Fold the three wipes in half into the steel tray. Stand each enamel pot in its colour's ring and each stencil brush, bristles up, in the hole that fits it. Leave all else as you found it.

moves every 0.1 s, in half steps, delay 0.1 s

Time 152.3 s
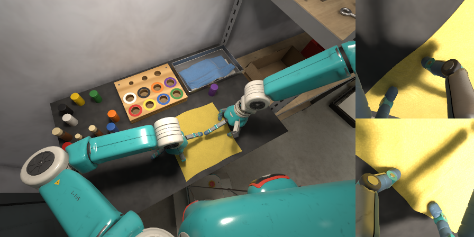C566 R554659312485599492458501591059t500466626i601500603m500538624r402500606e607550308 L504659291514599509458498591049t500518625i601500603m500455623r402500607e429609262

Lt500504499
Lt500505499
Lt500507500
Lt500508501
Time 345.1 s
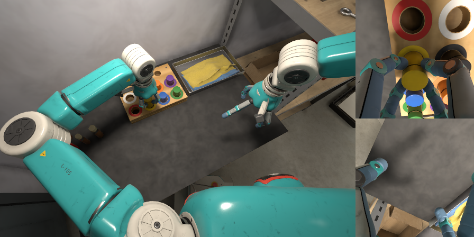C566 R563620312500600500472500596092t500447623i596500608m500552623r404500609e619527286 L474643333498600504405496532027t500520623i521500623m500480623r480500623e428591277

L501502497i491499496m497512495r508499497
L499504498i491498496m497512495r508499497
L499506498i491498496m497512495r508499497
L499506498i491498496m497512495r508499497
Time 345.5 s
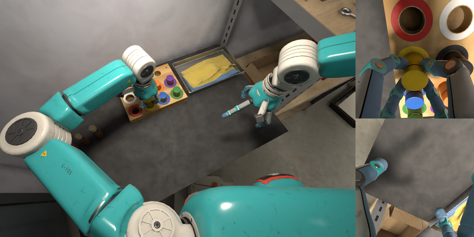C566 R563620312500600500472500596092t500447623i596500608m500552623r404500609e619527286 L474645333498600504405497532027t500520623i521500623m500480623r480500623e428592277

L499504498i491498496m497512495r508499497
L499504498i491498496m497512495r508499497
L499504498i491498496m497512495r508499497
L499504498i491498496m497512495r508499497
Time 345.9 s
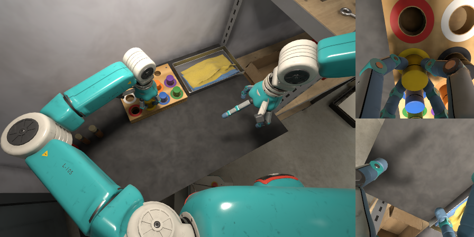C566 R563620312500600500472500596092t500447623i596500608m500552623r404500609e619527286 L474646333498600504405497532027t500520623i521500623m500480623r480500623e428593277

L499504498i491498496m497512495r508499497
L499504498i491498497m497512495r508499497
L499502498i491498497m497512495r508499497
L499502498i491498497m497512495r508499497
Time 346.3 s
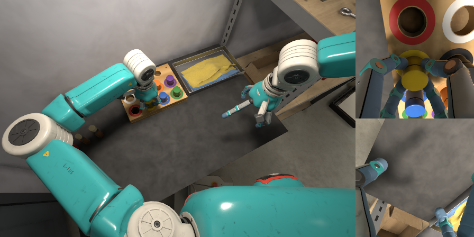C566 R563620312500600500472500596092t500447623i596500608m500552623r404500609e619527286 L474648333498600504405496532027t500520623i521500623m500480623r480500623e428593277

L499502498i491498496m497512495r508499497
Li491498496m497512495r508499497
L499500498t500491496i490498496m497513495r509499497
L499502498t500492496i491498496m497512495r508499497
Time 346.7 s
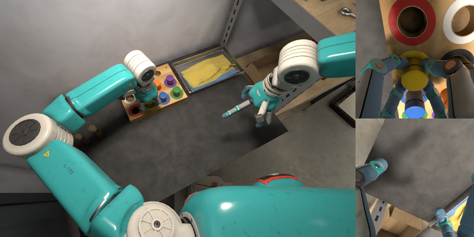C566 R563620312500600500472500596092t500447623i596500608m500552623r404500609e619527286 L474648333498600504405496532026t500520623i521500623m500480623r480500623e428593277

L499496498t500491496i489498496m497514494r510498496
L499496498t500490496i488498495m497515494r511498496
Li488498496m496515494r511498496
Li488498495m496514494r510498496
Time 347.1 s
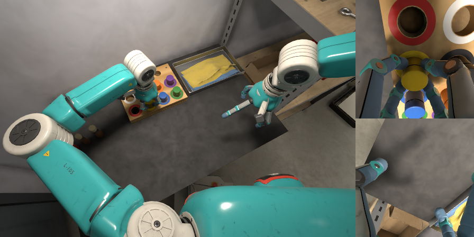C566 R563620312500600500472500596092t500447623i596500608m500552623r404500609e619527286 L474648333498600504405496532026t500520623i521500623m500480623r480500623e428593277

Li488498495m496513494r510498495
Li488498495m496514494r510498495
L499498498t500491496i489498496m497512495r509498496
Lt500496498i495499498m498506498r504499499
Lt500501500i501500500m500499500r500500501
Lt500502500i502500500m500498500r498500500
Lt500503500i503500500m500497500r497500500
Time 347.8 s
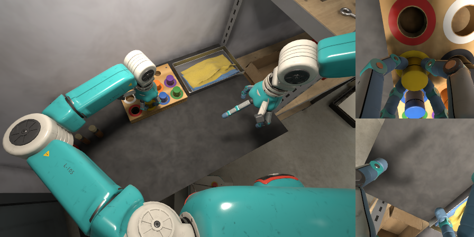C566 R563620312500600500472500596092t500447623i596500608m500552623r404500609e619527286 L474648333498600504405496532029t500521623i522500624m500478624r479500623e428593277

Lt500504500i504500500m500497500r496500500
Lt500509500i509500500m500491500r491500500
hold
Li505500500
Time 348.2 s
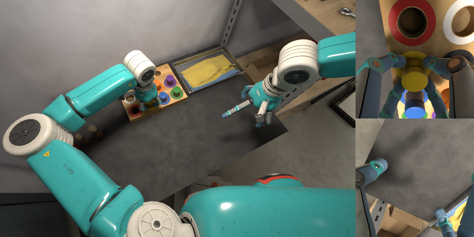C566 R563620312500600500472500596092t500447623i596500608m500552623r404500609e619527286 L474648333498600504405496532041t500527623i528500624m500473624r473500623e428593277

hold
hold
Lr499500500
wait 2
L501484497
L501470497
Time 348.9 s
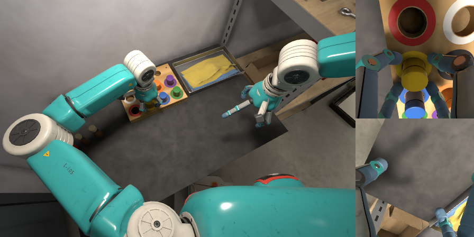C566 R563620312500600500472500596092t500447623i596500608m500552623r404500609e619527286 L474648333498600504405496532049t500531623i531500624m500468624r469500623e428593277

L499458498
L495452498
L476452492498506501500
L455458487498512501500
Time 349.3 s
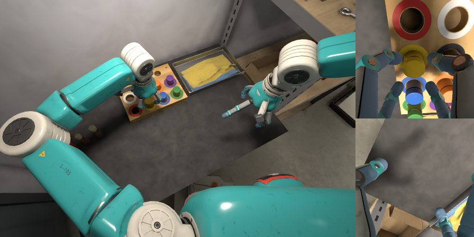C566 R563620312500600500472500596092t500447623i596500608m500552623r404500609e619527286 L473639332498600504406496533049t500531623i531500624m500468624r469500623e426588276

L443474485500512500500
L438490483500512500500
L434496482500512500500
L432498483498510501500
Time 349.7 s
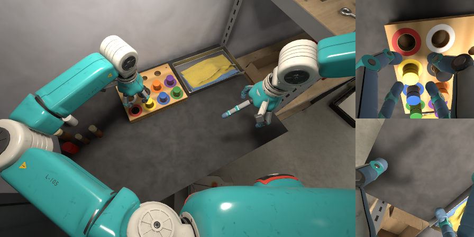C566 R563620312500600500472500596092t500447623i596500608m500552623r404500609e619527286 L461635329498600503409497542049t500531623i531500624m500468624r469500623e421583266

L431498481498510501500
L431498481499510498500
L429498482500512500500
L429498482498512501500
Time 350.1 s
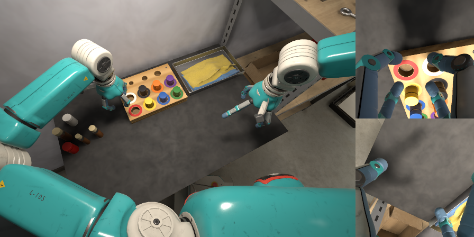C566 R563620312500600500472500596092t500447623i596500608m500552623r404500609e619527286 L445635325499600503413498549049t500531623i531500624m500468624r469500623e417578257

L428498480498510501500
L427498480500510500500
L428498480500510500500
L429498482500512500500
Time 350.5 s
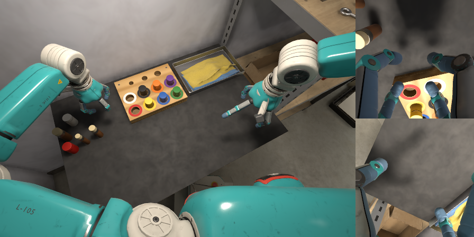C566 R563620312500600500472500596092t500447623i596500608m500552623r404500609e619527286 L429635321499600502417498556049t500531623i531500624m500468624r469500623e416574249

L429498482500512500500
L431498481498510501500
L434500482498510501500
L434500484500510500500
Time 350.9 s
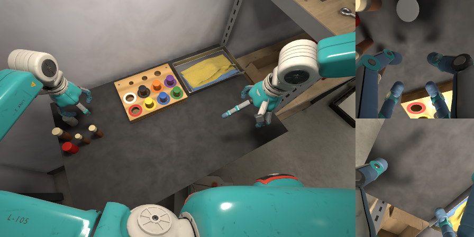C566 R563620312500600500472500596092t500447623i596500608m500552623r404500609e619527286 L414635317499600501422499563049t500531623i531500624m500468624r469500623e415571245

L441508484500510500500
L454516485498508501500
L464518490498506501500
L476512494500504500500
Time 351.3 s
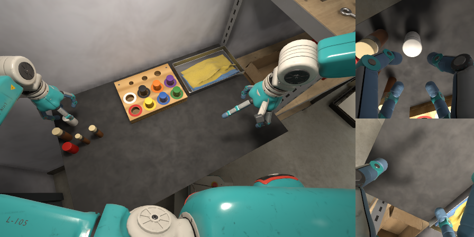C566 R563620312500600500472500596092t500447623i596500608m500552623r404500609e619527286 L401638314500600500427500568049t500531623i531500624m500468624r469500623e415572245

L488506496
hold
hold
hold
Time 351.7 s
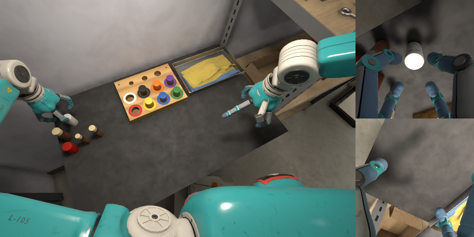C566 R563620312500600500472500596092t500447623i596500608m500552623r404500609e619527286 L400639314500600500428500569049t500531623i531500624m500468624r469500623e415572245

L501502497500502500500
L501508497500504500500
L502514499500504500500
L502520499500504500500
L502524499
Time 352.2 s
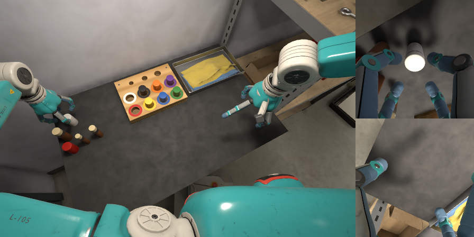C566 R563620312500600500472500596092t500447623i596500608m500552623r404500609e619527286 L400642314500600500429500571049t500531623i531500624m500468624r469500623e415574245

L501528497500502500500
L501528497
L499522498
L500514500
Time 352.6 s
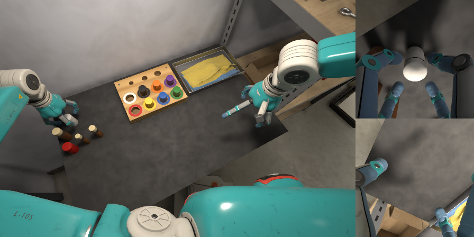C566 R563620312500600500472500596092t500447623i596500608m500552623r404500609e619527286 L400649314500600500430500572049t500531623i531500624m500468624r469500623e415576246

L502510499
hold
L499500498
hold
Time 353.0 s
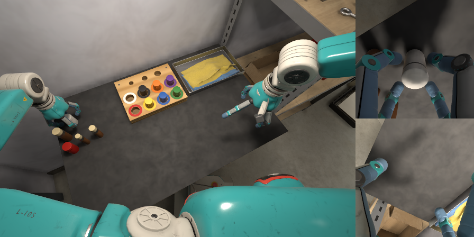C566 R563620312500600500472500596092t500447623i596500608m500552623r404500609e619527286 L400651314500600500430500572049t500531623i531500624m500468624r469500623e414577246

hold
Lt500495500i495500500m500505500r504500500
Li494500500m500506500r505500500
Lt500494500m500506500r505500500
Lt500494500i494500500m500506500r505500500
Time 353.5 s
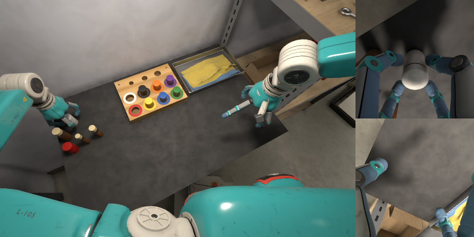C566 R563620312500600500472500596092t500447623i596500608m500552623r404500609e619527286 L400651314500600500430500572039t500526623i526500624m500473624r473500623e414577246

Lt500495500i494500500m500506500r505500500
Lt500494500i494500500m500506500r505500500
Lt500494500i494500500m500506500r505500500
Lt500498500i498500500m500507500r505500500
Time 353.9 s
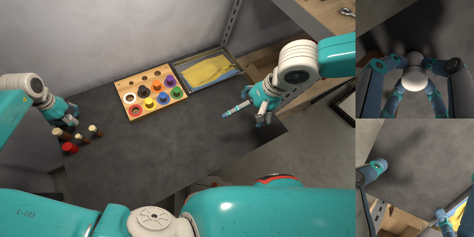C566 R563620312500600500472500596092t500447623i596500608m500552623r404500609e619527286 L400651314500600500430500572028t500520624i521500624m500478624r478500624e414577246

Lt500500499i499500499m500502499r506500500
Lt500495498i492500497m500507497r505500498
Lt500490496i487500494m500512494r509500495
hold
Li488500495r509500496
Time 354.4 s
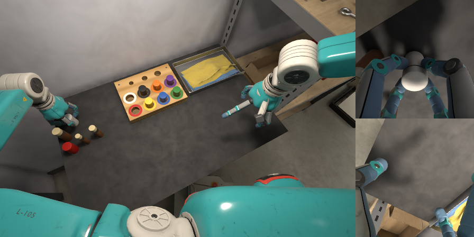C566 R563620312500600500472500596092t500447623i596500608m500552623r404500609e619527286 L400651314500600500430500572027t500520624i520500624m500480624r480500623e414577246

hold
hold
L500484500
L500470500
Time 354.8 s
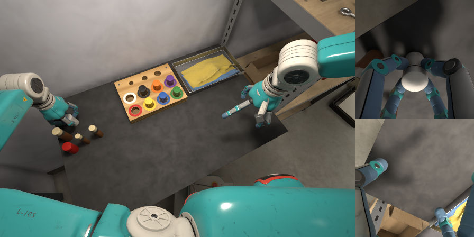C566 R563620312500600500472500596092t500447623i596500608m500552623r404500609e619527286 L400650314500600500430500572026t500520624i520500623m500480624r480500623e414577246

L501456497
L501448497
L504446500500498500500
L513454506500494500500
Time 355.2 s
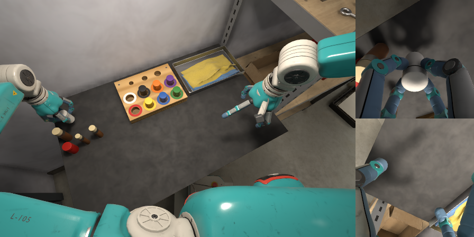C566 R563620312500600500472500596092t500447623i596500608m500552623r404500609e619527286 L400640314500600500430500571026t500520624i520500623m500480624r480500623e415573245

L533466515500490500500t500490495i487500494m500513494r511500495
L554480525499486498500t500489495i485501493m500515493r512501494
L562490530499486498500r513501494
L560496529500486500500
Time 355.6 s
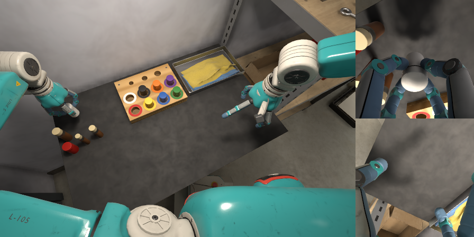C566 R563620312500600500472500596092t500447623i596500608m500552623r404500609e619527286 L410636319500600500424500565026t500519623i520500623m500480624r480500623e415574248

L559496527500484500500t500491496i487501495m501513494r510501496
L559496527500484500500t500492497i489501496m501511496r508501497
L562498528502484499500i489501496r508501497
L560498529500484500500r509501497e509514535
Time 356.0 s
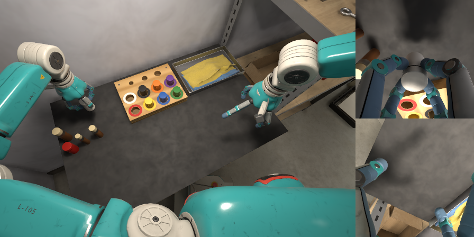C566 R563620312500600500472500596092t500447623i596500608m500552623r404500609e619527286 L424636325500600500416500555026t500520624i520500624m500479624r480500623e416578254

L559496527500486500500i489501495m501512495
L559496527499486498500
L559498527499486498500
L560498529500484500500
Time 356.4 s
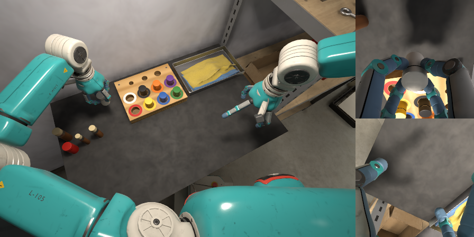C566 R563620312500600500472500596092t500447623i596500608m500552623r404500609e619527286 L438636332500600500410501544026t500520624i520500624m500479624r479500623e419581262

L559498527502484499500
L554500525502486499500
L546508521500490500500
L541514519500492500500
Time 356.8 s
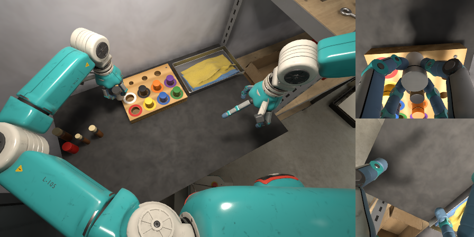C566 R563620312500600500472500596092t500447623i596500608m500552623r404500609e619527286 L449637337500600500407500536026t500520624i520500624m500479624r480500623e423585270

L531514514500494500500
L520512508500496500500
L510506503
hold
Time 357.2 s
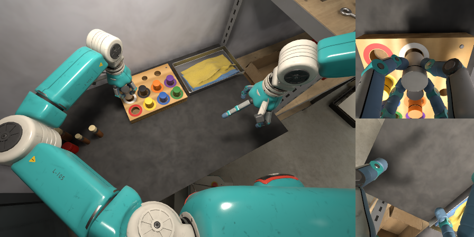C566 R563620312500600500472500596092t500447623i596500608m500552623r404500609e619527286 L453640340500600500405500532026t500520624i520500624m500479624r480500623e425588274

hold
hold
L500498496
L500504496
L499506498
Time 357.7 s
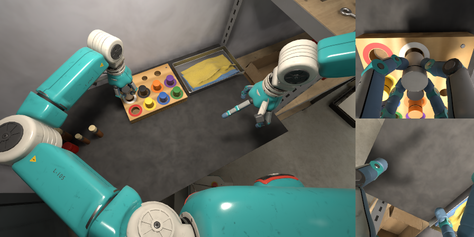C566 R563620312500600500472500596092t500447623i596500608m500552623r404500609e619527286 L454641340500600500405500532026t500520624i520500624m500479624r480500623e425588273

L499506498
L499504498i489501496m501512495r509501496
L501504497
L499502498
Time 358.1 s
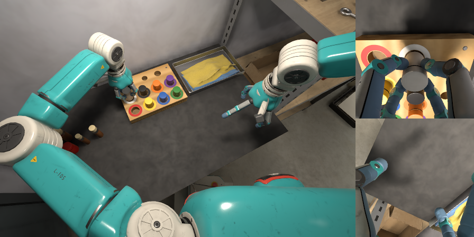C566 R563620312500600500472500596092t500447623i596500608m500552623r404500609e619527286 L453643340500600500405500533026t500520624i520500624m500479624r480500623e425589273

L499502498
L499502498i489501495m501511495r509501496
L501502497i489501495m501511495r509501496
L502502499i489501495m501511495r509501496
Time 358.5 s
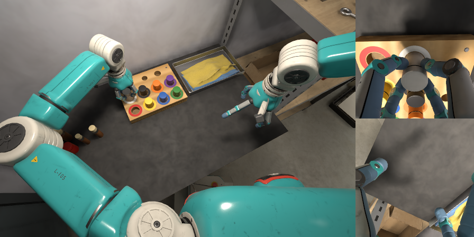C566 R563620312500600500472500596092t500447623i596500608m500552623r404500609e619527286 L453644340500600500405500533026t500520624i520500624m500480624r480500623e425589273

L500504500i489501495m501511495r509501496
L499506498i489501495m501511495r509501496
L501506497i489501495m501511495r509501496
L501506497i489501496m501511496r509501497
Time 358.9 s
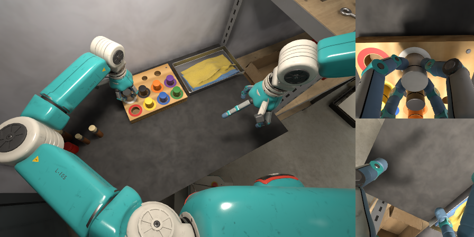C566 R563620312500600500472500596092t500447623i596500608m500552623r404500609e619527286 L453645340500600500405500533026t500520624i520500624m500480623r480500623e425590273

L499508498i489501496m501511496r509501497
L499506498i489501496m501511496r509501497
L500504500i489501495m501511495r509501496
L502502499i489501495m501511495r509501496
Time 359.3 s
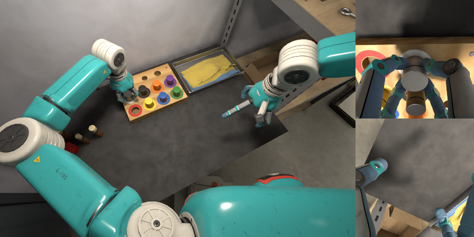C566 R563620312500600500472500596092t500447623i596500608m500552623r404500609e619527286 L453647340500600500405500532027t500520624i520500624m500479624r480500623e425591273

L501502497i489501495m501511495r509501496
Lt500491496i489501495m501511495r509501496
L499500498i489501495m501511496r509501496
L500500500i489501495m501511496r509501496
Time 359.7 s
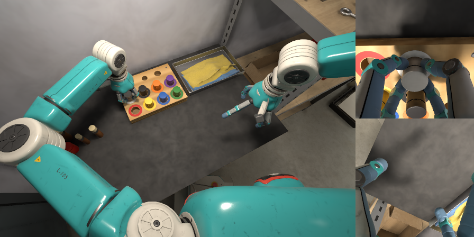C566 R563620312500600500472500596092t500447623i596500608m500552623r404500609e619527286 L453648339500600500405500533026t500520624i520500624m500479623r480500623e425591273

L500500500i489501495m501511496r509501496
L499500498i489501496m501511496r509501497
Li489501496m501511496r509501497
L499498498t500491496i487501495m501513495r510501496
Lt500490496i487501494m501514494r511501495
Li487501494m501514494r511501495
Li487501494m501513494r511501495
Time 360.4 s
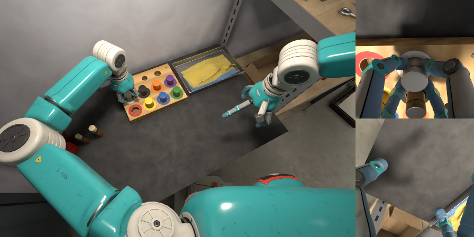C566 R563620312500600500472500596092t500447623i596500608m500552623r404500609e619527286 L453648340500600500405500533026t500519623i520500623m500479623r480500623e425591273

Li487501495m501513495r511501496
Li487501495m501513495r511501496
Lt500492497i490501496m501511496r509501497
Lt500497499i496500499m500504499r503500499
Lt500501500i501500500m500499500r499500500
Lt500502500i502500500m500498500r498500500
Lt500503500i503500500m500497500r497500500
Lt500504500i504500500m500496500r496500500
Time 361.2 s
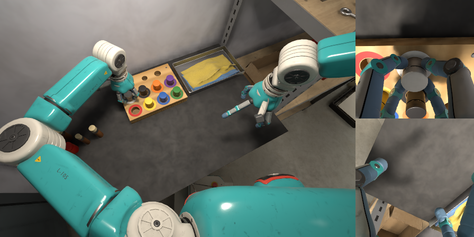C566 R563620312500600500472500596092t500447623i596500608m500552623r404500609e619527286 L453649340500600500405500533032t500522624i522500624m500477624r477500623e425591273

Lt500509499i509500499m500491499r491500499
L502496499m500493499r493500499
Lr495500500
Lt500502500
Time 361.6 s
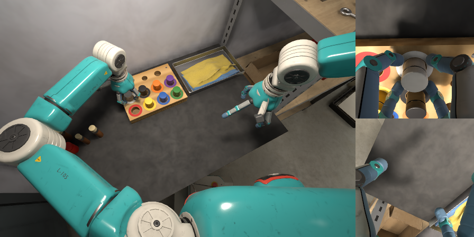C566 R563620312500600500472500596092t500447623i596500608m500552623r404500609e619527286 L453649340500600500405500533047t500530623i530500623m500470623r470500623e425592273

Li501500500
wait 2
L499486498
L499474498
L499460498
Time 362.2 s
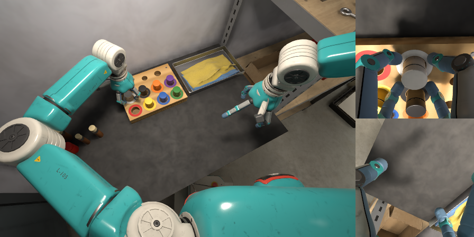C566 R563620312500600500472500596092t500447623i596500608m500552623r404500609e619527286 L453646340500600500405500533048t500531623i531500623m500469623r469500623e425590273

L499450496500498500500
L488446485
L477448472500498500500
L469464463500496500500
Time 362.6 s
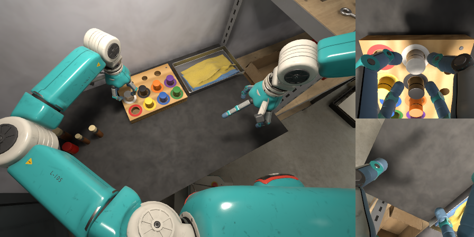C566 R563620312500600500472500596092t500447623i596500608m500552623r404500609e619527286 L451636337500600500405500531048t500531623i531500623m500469623r469500623e423585270

L464484456500496500500
L461496453500496500500
L460498451500496500500
L458498450500496500500
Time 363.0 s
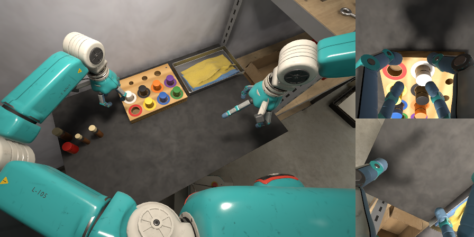C566 R563620312500600500472500596092t500447623i596500608m500552623r404500609e619527286 L443634327500600500404500528048t500531623i531500623m500469623r469500623e418579259

L457498448500496500500
L456498446500496500500
L454498445500496500500
L454498445499496498500
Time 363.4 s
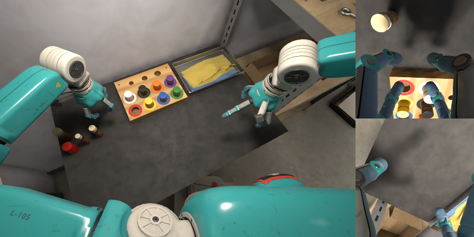C566 R563620312500600500472500596092t500447623i596500608m500552623r404500609e619527286 L433634316500600501403500525048t500531623i531500623m500469623r469500623e415570246

L454498445499496498500
L454498445500496500500
L454500445500496500500
L454500445500494500500
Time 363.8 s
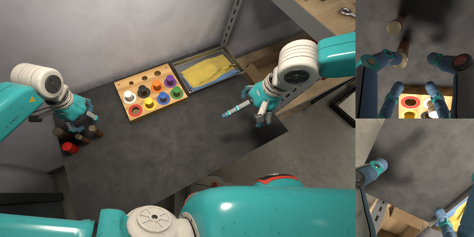C566 R563620312500600500472500596092t500447623i596500608m500552623r404500609e619527286 L421634302501600501402500522048t500531623i531500623m500469623r469500623e418558235

L454498447
L455498448498496501500
L458502450498496501500
L465508458500496500500
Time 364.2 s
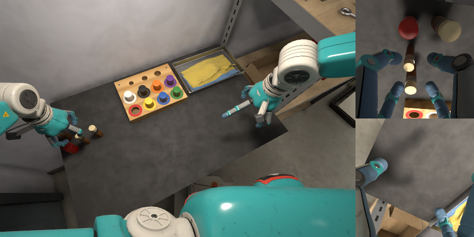C566 R563620312500600500472500596092t500447623i596500608m500552623r404500609e619527286 L413634292500600500402500519048t500531623i531500623m500469623r469500623e422548229

L470514464
L477516472500498500500
L484512480
L492504490
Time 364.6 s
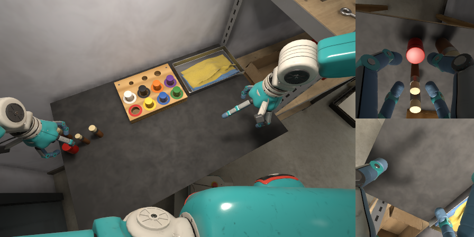C566 R563620312500600500472500596092t500447623i596500608m500552623r404500609e619527286 L408638286501600500402501517048t500531623i531500623m500469623r469500623e423546227

hold
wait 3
L500500500
hold
hold
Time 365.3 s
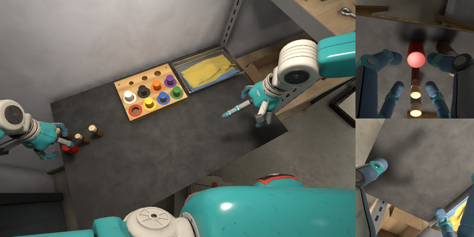C566 R563620312500600500472500596092t500447623i596500608m500552623r404500609e619527286 L407638286501600500402501517048t500531623i531500623m500469623r469500623e423546227

hold
L500502500
L500506500
L501512502
L501518502501500502500
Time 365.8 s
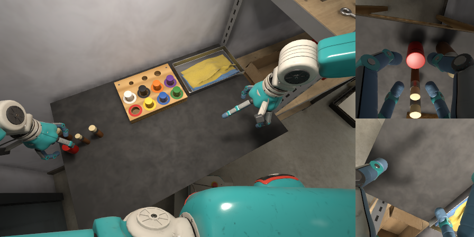C566 R563620312500600500472500596092t500447623i596500608m500552623r404500609e619527286 L407639286500600500402500518048t500531623i531500623m500469623r469500623e422547228

L501522502
L500524500
L500524500
L500524500
